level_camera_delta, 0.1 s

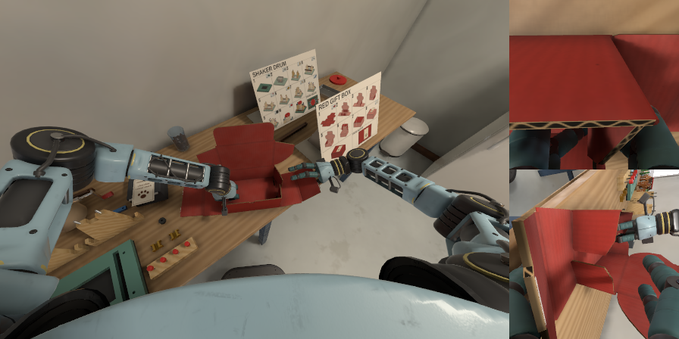R 162 569 333, -90 42 -11, -41 -91 -5, 106, tips 18 -62 130, 19 60 131, -19 60 131, -19 -63 130. L -112 629 300, -3 97 25, -99 0 -11, 0, tips 18 5 129, 19 -9 128, -19 -5 128, -19 9 130. Base. Head -5 56. Camera 650, 0 83 56, 100 0 0

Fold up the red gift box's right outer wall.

R479471498499500507498t500503501i500500499m500500500r500503501 L499512500500500500500t501492497i500512495m500509496r500487494 B500500500
